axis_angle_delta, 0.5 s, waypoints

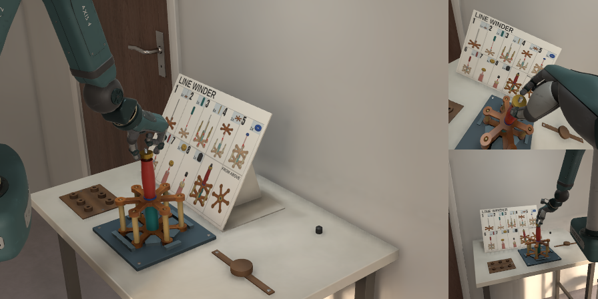R 411 316 975, -6 36 -93, 98 22 2, 20, tips 14 23 125, 15 70 125, 6 45 63. Camera 184 -971 1538, 28 87 -40, 95 -31 -3

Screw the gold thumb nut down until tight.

position: -0.2 0.3 0.2; rotation: -0.50 -0.40 0.77 64.7; gripper: 1.9; thumb: 0.0 0.1 -0.1; index: 0.0 -0.1 0.0; middle: 0.0 0.0 0.0
